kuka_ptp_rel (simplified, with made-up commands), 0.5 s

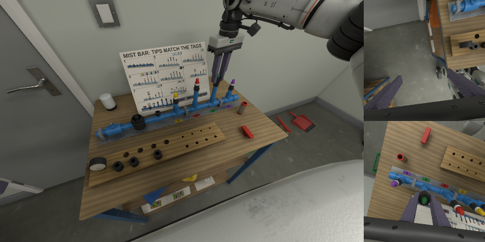R joints 112 39 -109 62 -73 94 8, 572 -333 181, 0 0 -100, -22 98 0, 31. L joints 119 85 -95 122 106 -109 39, 320 385 189, 0 0 -100, 0 -100 0, 128. Torso joints 359. Base. Head -18 49. Camera 144 -24 466, 63 -21 -75, -31 -95 0

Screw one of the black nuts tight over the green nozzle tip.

R: PTP_REL {A1 2.08, A2 -0.70, A3 -4.37, A4 -0.28, A5 2.97, A6 -1.71, A7 56.11}
R: GRIP(0.8)
L: PTP_REL {A1 0.04, A2 -0.11, A3 0.03, A4 -0.07, A5 0.06, A6 -0.06, A7 0.05}
